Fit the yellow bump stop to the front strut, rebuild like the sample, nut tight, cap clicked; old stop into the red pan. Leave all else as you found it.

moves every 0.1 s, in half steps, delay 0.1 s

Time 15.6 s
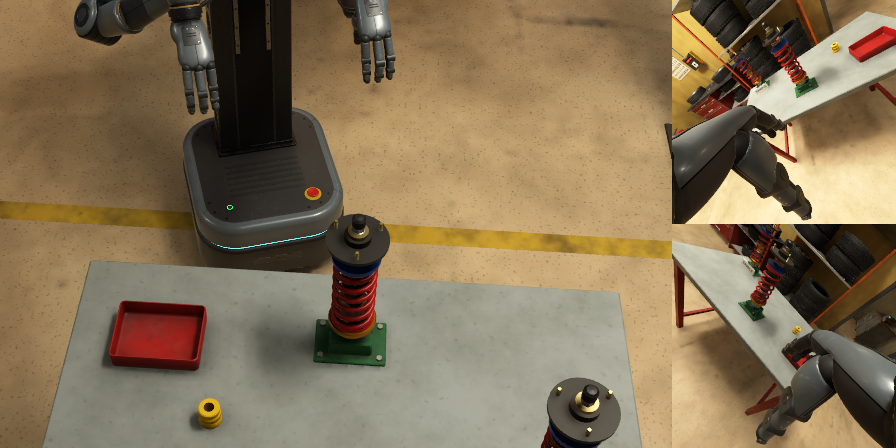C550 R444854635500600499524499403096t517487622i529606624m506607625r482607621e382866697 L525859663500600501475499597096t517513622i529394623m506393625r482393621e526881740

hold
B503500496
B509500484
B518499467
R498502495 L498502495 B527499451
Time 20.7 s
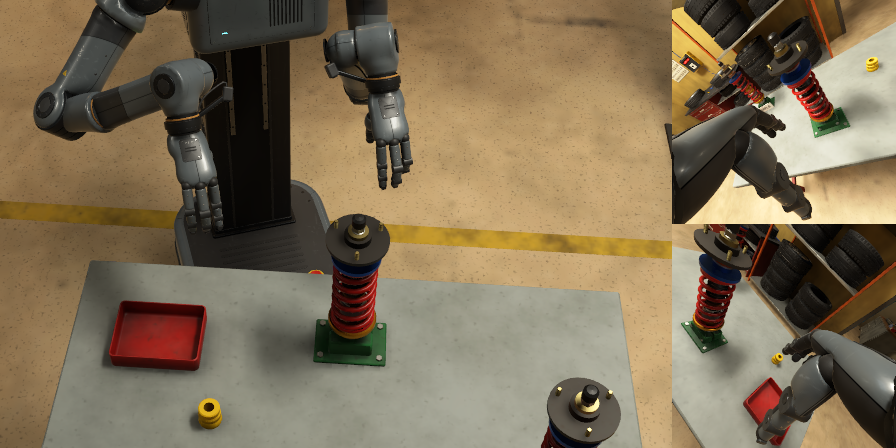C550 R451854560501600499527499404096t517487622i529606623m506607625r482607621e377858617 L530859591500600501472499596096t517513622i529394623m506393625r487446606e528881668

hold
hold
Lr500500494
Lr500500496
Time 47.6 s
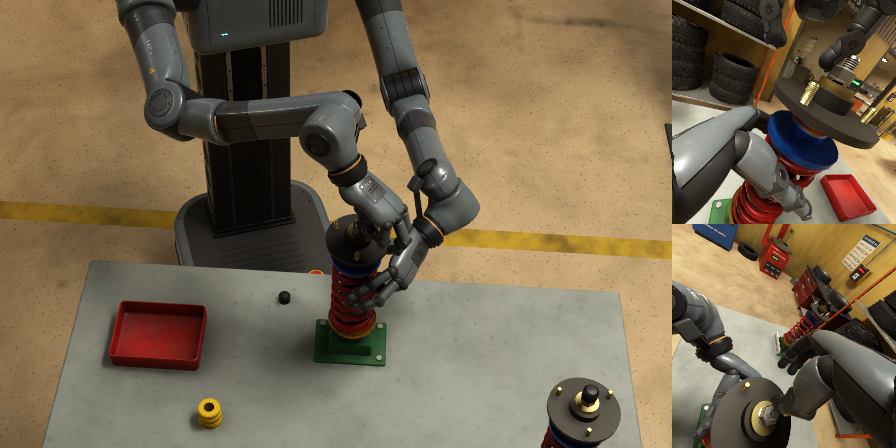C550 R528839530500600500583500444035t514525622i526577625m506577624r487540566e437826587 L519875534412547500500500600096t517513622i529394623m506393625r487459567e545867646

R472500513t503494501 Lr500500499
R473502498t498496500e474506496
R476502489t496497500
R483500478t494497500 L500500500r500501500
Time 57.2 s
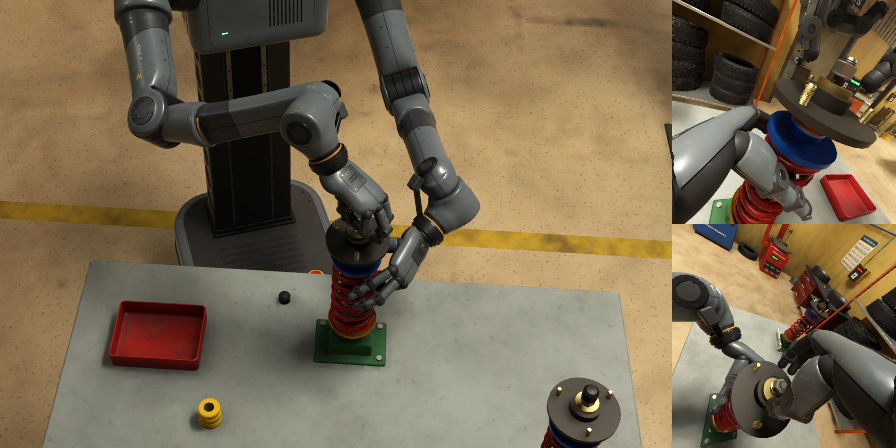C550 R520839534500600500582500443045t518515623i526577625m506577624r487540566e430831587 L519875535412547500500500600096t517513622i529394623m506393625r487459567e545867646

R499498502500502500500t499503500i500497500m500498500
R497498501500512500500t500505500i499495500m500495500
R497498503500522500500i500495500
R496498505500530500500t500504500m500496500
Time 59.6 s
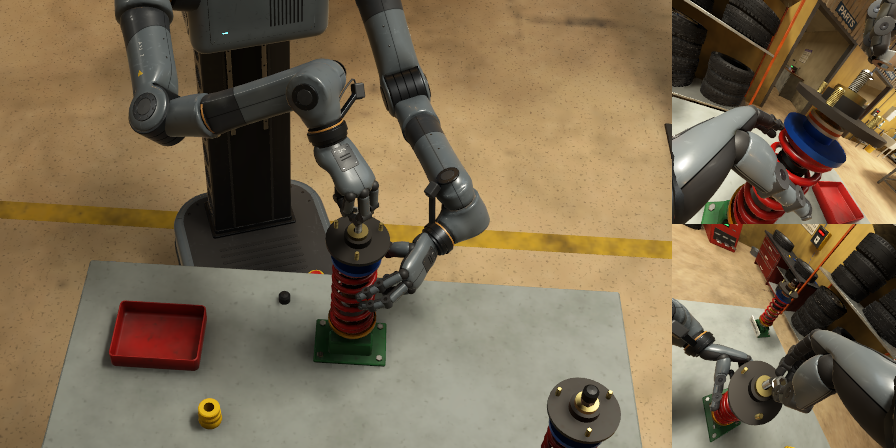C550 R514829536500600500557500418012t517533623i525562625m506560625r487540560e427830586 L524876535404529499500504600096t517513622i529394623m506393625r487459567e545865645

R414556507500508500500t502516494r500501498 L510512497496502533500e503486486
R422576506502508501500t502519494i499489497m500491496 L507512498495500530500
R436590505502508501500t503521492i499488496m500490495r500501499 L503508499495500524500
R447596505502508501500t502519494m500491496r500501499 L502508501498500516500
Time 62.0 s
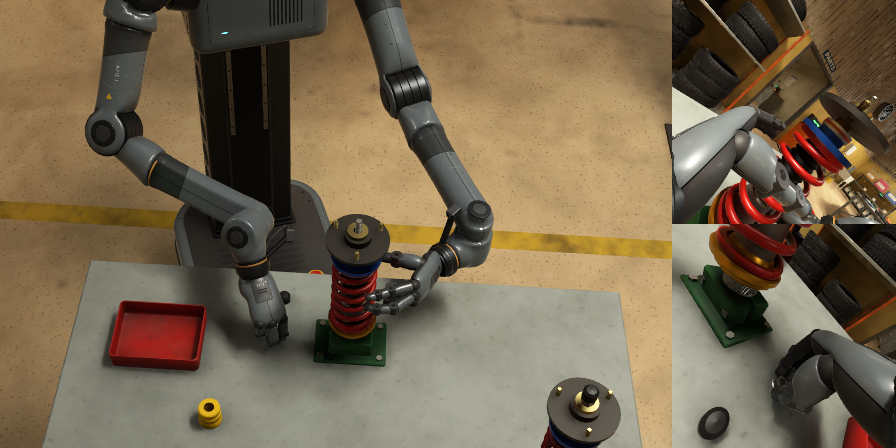C550 R481927539500600500536500407014t517531623i525562625m506561624r486543556e400870617 L526877534400500499499509600096t517513622i529394623m506393625r487459567e545862640

Rt500498500i500503500m500503500
Rt500494500i501506500m500507500r500499502
Rt500489500i501511500m500512500r500499505
Rt500488500i501511500m500508500r500498506
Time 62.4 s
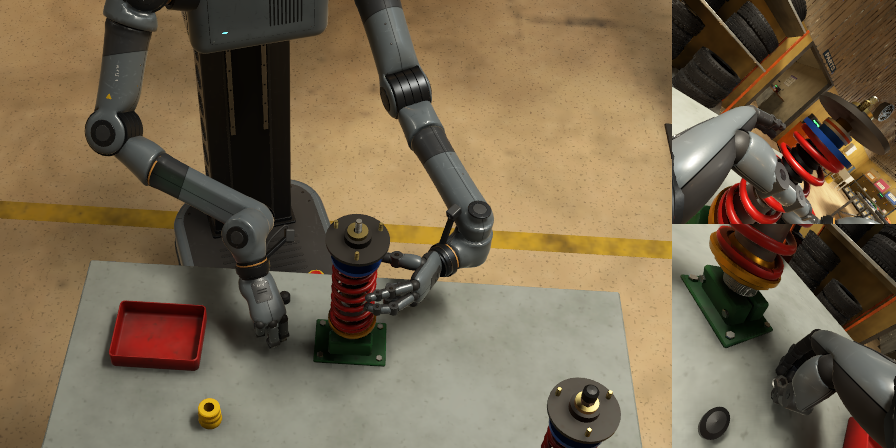C550 R481927539500600500536500407018t517530623i525565624m506564624r486542557e400870617 L526877534400500499499509600096t517513622i529394623m506393625r487459567e545862640

Rt500489500i501509500r500498506
Rt500493500i501506500r500499505
Rm500501500
Rt500501500r500500502
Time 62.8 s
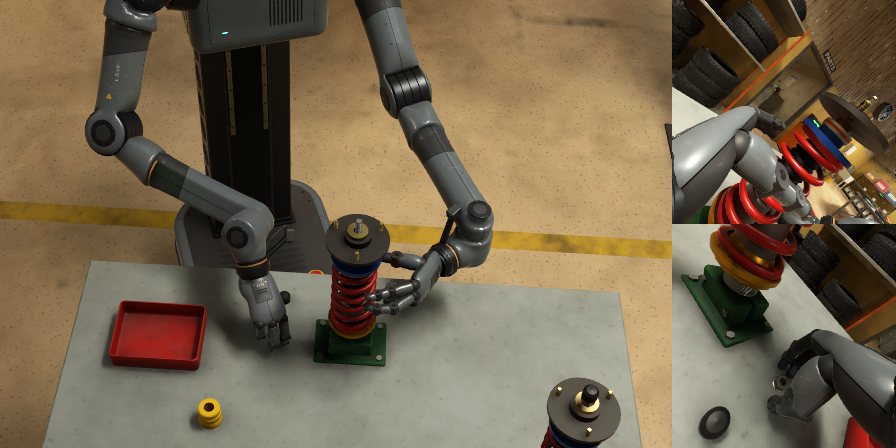C550 R481928539500600500536500407041t517517623i526576624m506572624r487540565e400870617 L526877534400500499499509600096t517513622i529394623m506393625r487459567e545862640

Rt501511499i500497500m500497499
Rt501520497i499492499m500493498r500500498
R498500499t501521496i499491499m500491498r500500497
R500482500t500507499i500497500m500499500r500500498
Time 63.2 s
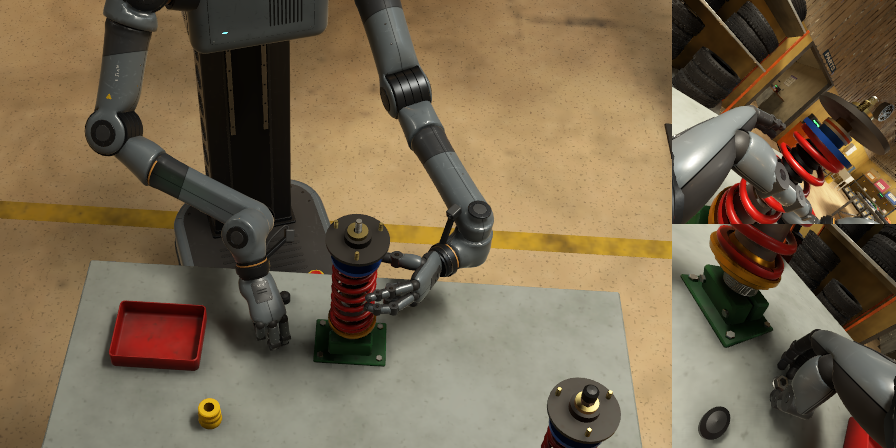C550 R481928539500600500536500407023t517530621i526572623m506567623r487540565e400870617 L526877534400500499499509600096t517513622i529394623m506393625r487459567e545862640

R500458500t500486503i501508502m500511502r500500501
R500430500t499475503i501514501m500518502r500500503
R500410500500498500500t499478502i501512500m500515501
R504398500500496500500
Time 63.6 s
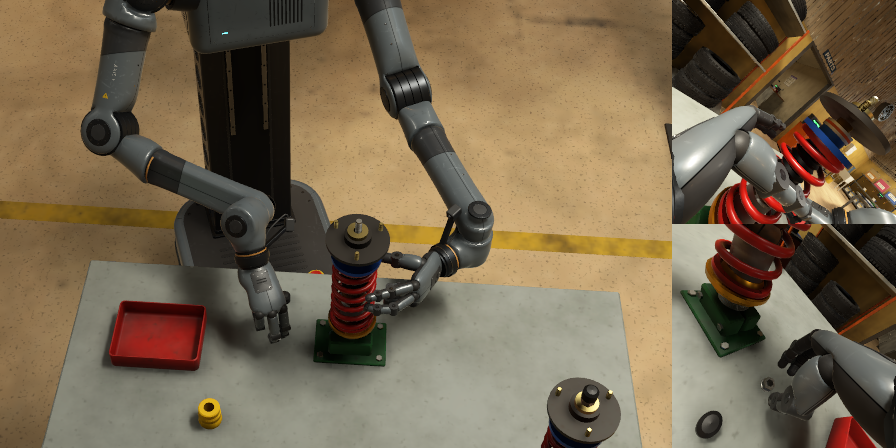C550 R481917539500600500536500407045t517518623i527580625m506579624r487540566e398868616 L526877534400500499499509600096t517513622i529394623m506393625r487459567e545862640

R504396500500494500500t500495500e489474472
R507394498500494500500e493470467
R507396498502494501500
R511396500502494501500
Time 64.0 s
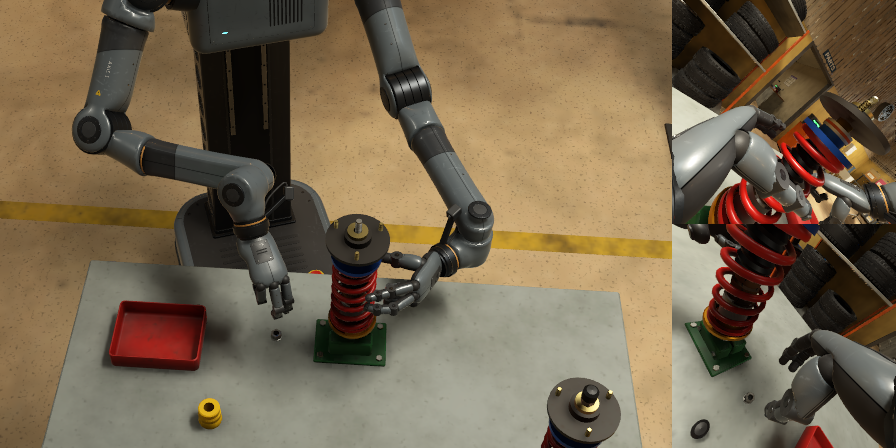C550 R482891539500600500540500409058t517510624i527584624m506584624r487540566e396862609 L526877534400500499499509600096t517513622i529394623m506393625r487459567e545862640

R513394499500494500500
R518396498500494500500
R520396497500494500500
R525396497500492500500
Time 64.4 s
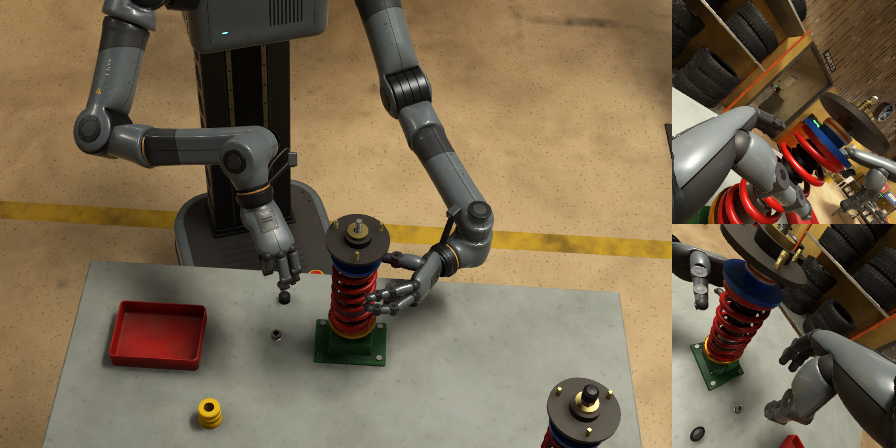C550 R486869539500600500544499410058t517510624i527584624m506584624r487540566e400855601 L526877534400500499499509600096t517513622i529394623m506393625r487459567e545862640

R529398496500492500500
R536402497502494501500
R542404497502494501500e546444458
R549408495500494500500
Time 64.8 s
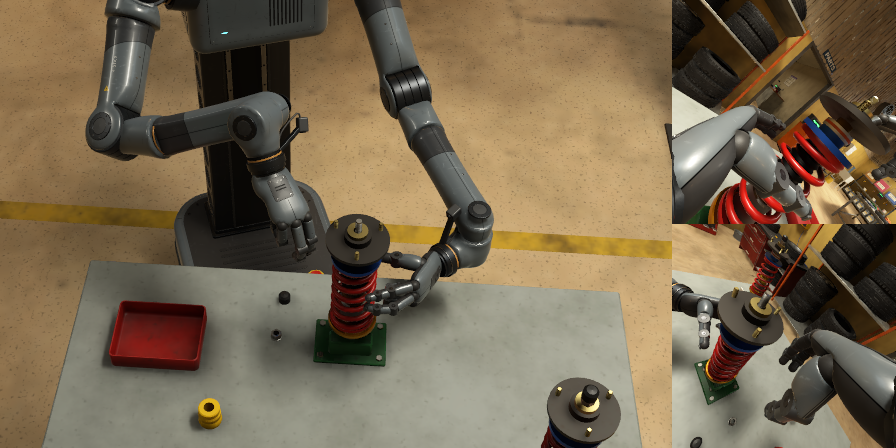C550 R492850538500600500549500413058t517510624i527584624m506584624r487540566e407848594 L526877534400500499499509600096t517513622i529394623m506393625r487459567e545862640

R556412494498494499500
R569420494500494500500
R578434494500494500500
R580462492498494499500
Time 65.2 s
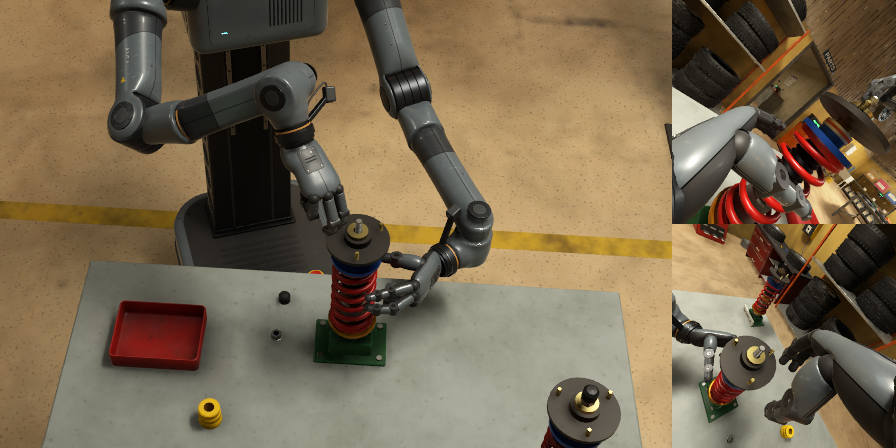C550 R507830537500600501553501415058t517510624i527584624m506584624r487540566e424832586 L526877534400500499499509600096t517513622i529394623m506393625r487459567e545862640

R576492493498494499500
R549530495
R522560498
R504566500
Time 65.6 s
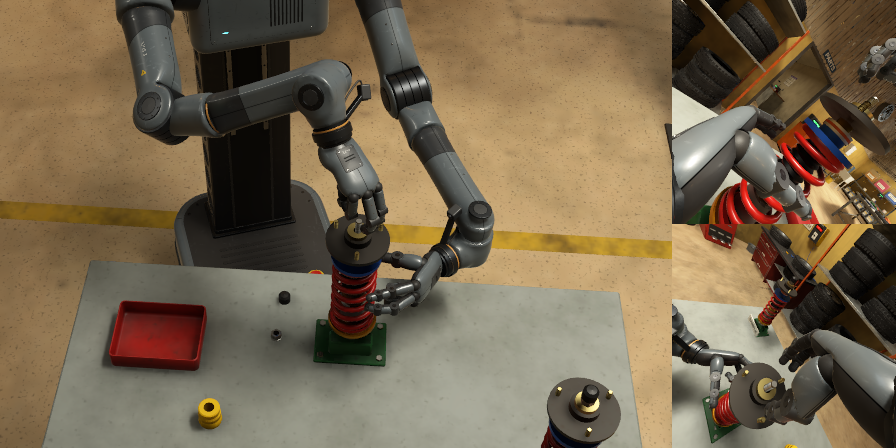C550 R519835536499600500555500417058t517510624i527584624m506584624r487540566e432830587 L527878534400500499499509600096t517513622i529394623m506393625r487459567e545862640

R500556500501498498500t500504500i500496500m500497500
R498544499t500506500i499494500m500495500
R500536500m500495500
R499520502t500504500i500495500m500495500
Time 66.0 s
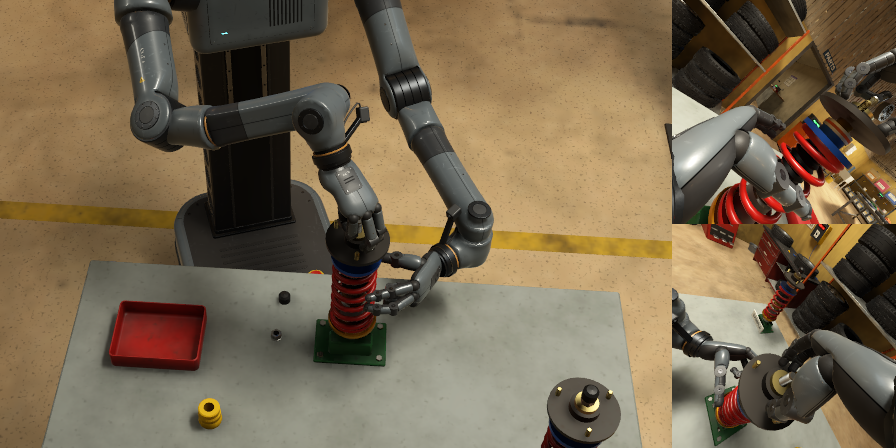C550 R519844535500600500556500417050t517514624i527579624m506580624r487540566e430835588 L526878534400500499499509600096t517513622i529394623m506393625r487459567e545862640

R499506502t500504500i500495500m500495500
Rm500495500
Rt500504500i500501500m500501500
Rt500504500
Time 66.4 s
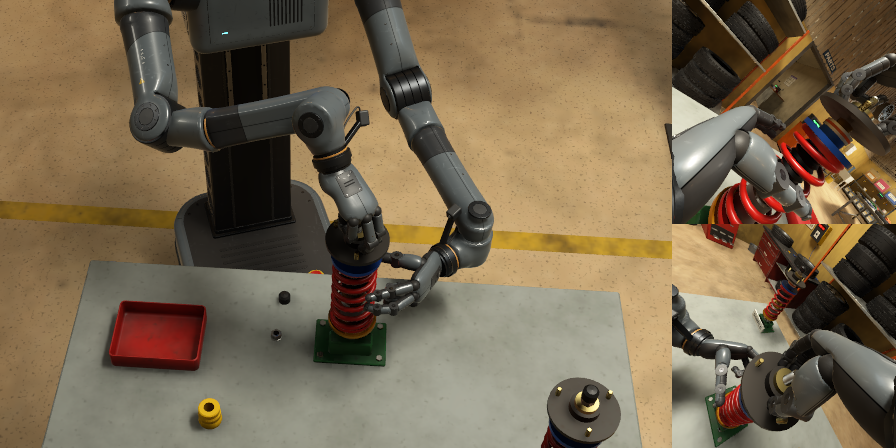C550 R519845536500600500556500417042t517518624i526576624m506576624r487540566e430836589 L526878534400500499499509600096t517513622i529394623m506393625r487459567e545862640

Rt500506499i500497500m500497499
Rt502519496i499489499m500488498r500501498
Rt503532490i498481496m500481494r500500497
Rt504535488i498480496m500481494r500500497
Rt504537487i498480495m500480493r500500497
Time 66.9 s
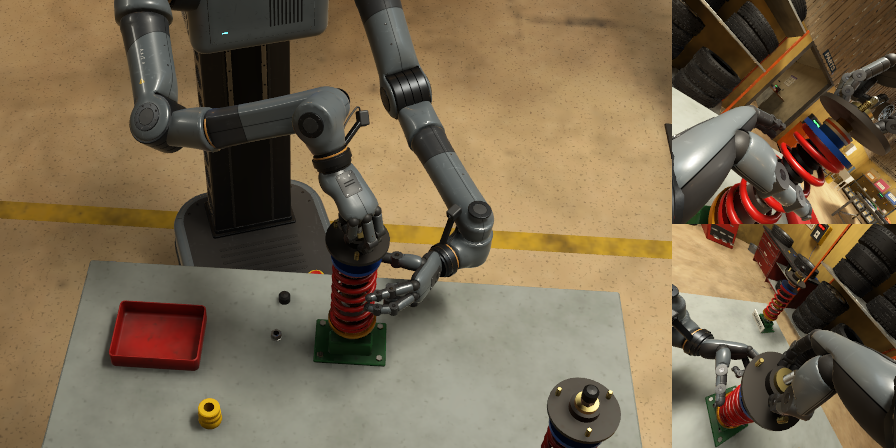C550 R519845536501600500556500417037t517521623i526574624m506575624r487540564e430836589 L526878534400500499499509600096t517513622i529394623m506393625r487459567e545862640

R498500499t503535488m500481494r500500497
R498490499t504536487m500480493r500500497
R500478500r500500497
R500460500t503533489i499482496m500481494
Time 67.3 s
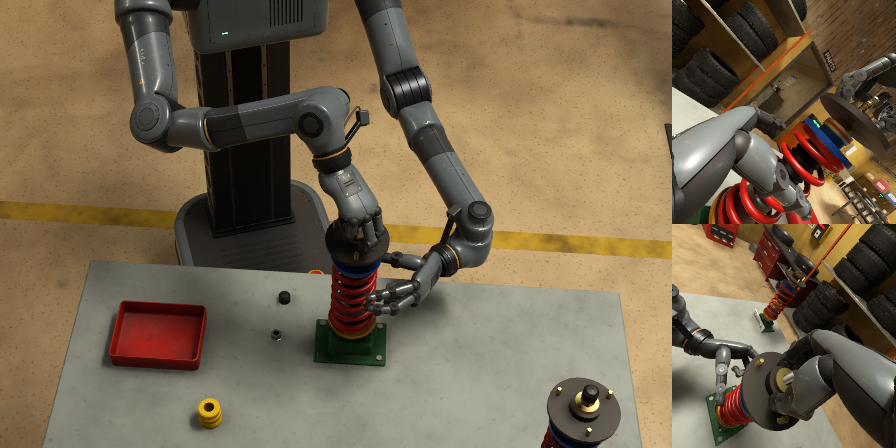C550 R519845535500600501556501417037t517521623i526574624m506575624r487540560e430836589 L526878534400500499499509600096t517513622i529394623m506393625r487459567e545862640

R499444502498500499500t504537487i498480495m500480493r500501497 L495498502
R499430504 L484496502
R497418501t504537486 L471498502
R488424493500502500500r500501499 L465498501e493510508
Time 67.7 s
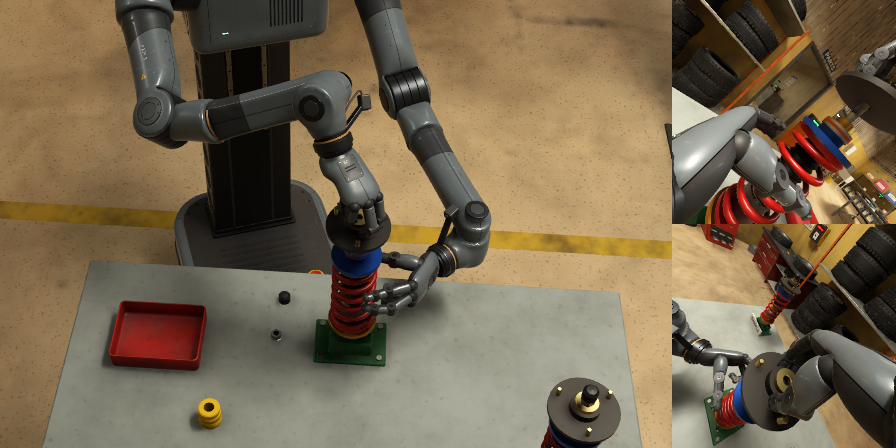C550 R519834536500600500556500417037t516521624i526573625m506574624r487541557e432832587 L524877534400500499499509600096t517513622i529394623m506393625r487459567e544863641

R475444482500504500500 L468498500t500497501i500502501m500503500e501506509
R454476465498504499500 L480500501t500495501i500504501m500505500e504504506
R435502451498506499500 L489496502499502502500t500495501m500505500e500502500
R424530447500508500500 Lt500496501i499506500m500505500
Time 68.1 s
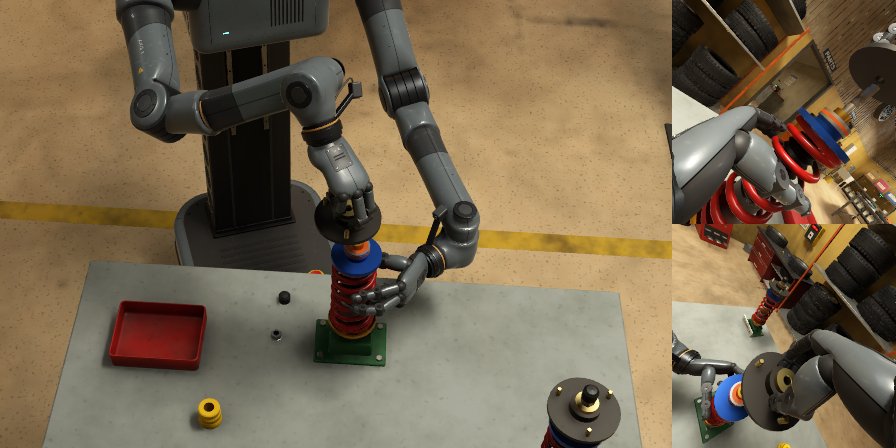C550 R510827528500600500553500415036t516521623i526573625m506574624r487542557e429827585 L520878534400500499499508600094t517508623i529398625m506398625r487459566e544864642

R426550448500506500500e448526501 Lt500493500i499506500m500505500
R434566453500506500500e450532506 Li500505500m500505500
R441576460500508500500e455536511 L495494502498500499500t500495500i499505500m500505500
R448584467498508499500 Lt499501500i499505500m500505500
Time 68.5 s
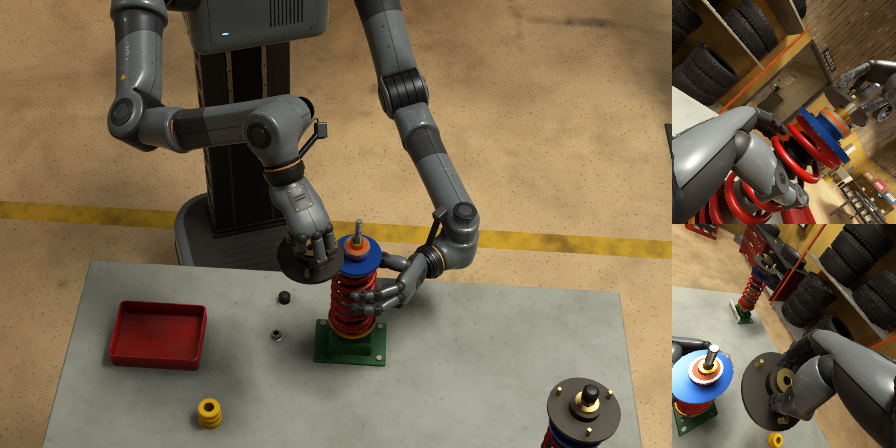C550 R496841517500600501548500413036t516521623i526573625m506574624r487542557e418833586 L520878534400500500500508600083t517503623i528405625m506404624r487459566e544864642

R455590472498508499500 L493494502i499505500m500505500
R463592475500508500500 Li499505500m500505500
R467596479500508500500 Li499505500m500505500
R474600484497508501500 Li499505500m500505500
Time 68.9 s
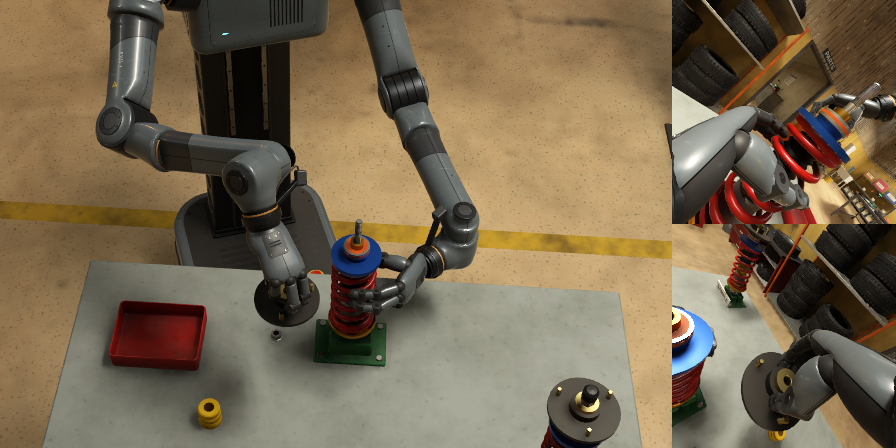C550 R488860511500600501544501410036t516521623i526573625m506574624r487542557e414840589 L520878534400500499499509600079t517505623i527411625m506409624r487459566e544864642

R477600487497508501500 Li499505500m500505500
R480600490500508500500 Li500505500m500505500
R484602492500508500500 Li500505500m500505500
R487602495498508499500 Li500505500m500505500
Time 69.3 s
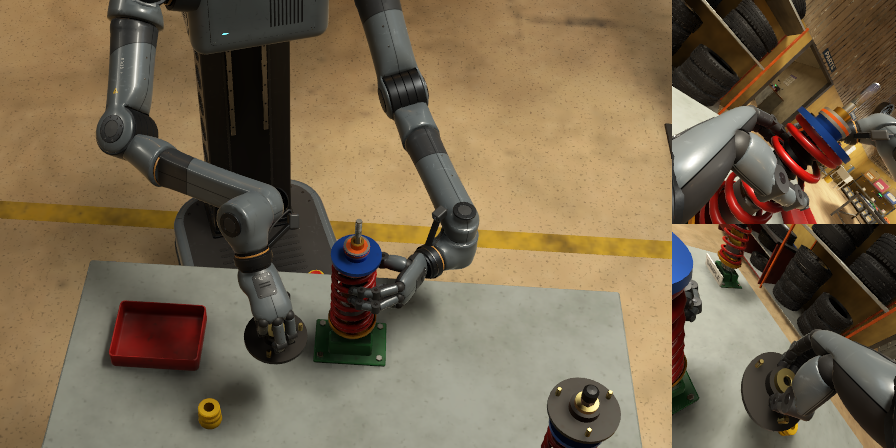C550 R484883508500600501538501408036t516521623i526573625m506574624r487542557e412848594 L520878534400500500500509600073t517505623i527417625m506416625r487459566e544864642

R490602498498508499500 Li500501500m500505500
R492602499498506499500e515524517 Li500499500m500505500
R496600500500506500500e521518512 Lm500505500
R496588500500506500500t506537487r500501500e526514510 Lm500505500
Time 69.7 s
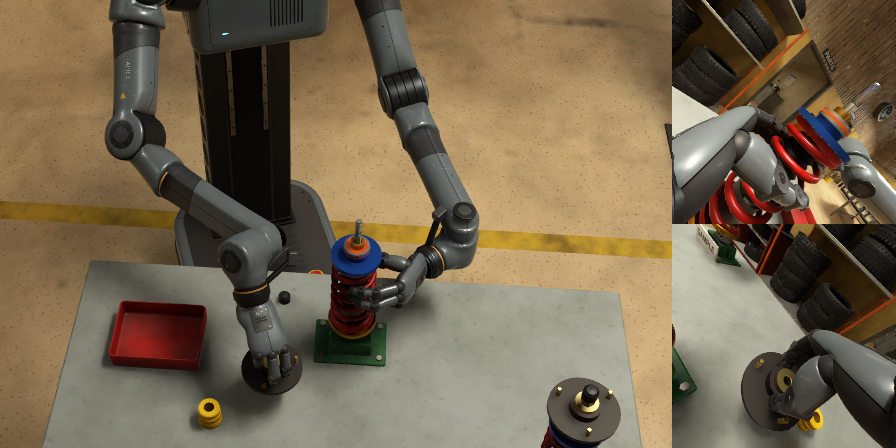C550 R482907506500600500534500406036t516521623i526573625m506574624r487542557e414855598 L520878534400500500500509600069t517505623i527418625m506422625r487459566e544864642

R498570499e526510510 Lm500505500
R499548502e521506506 Lm500505500
R499528502e514502503 Lm500505500
R499520502e510500502 Lm500505500
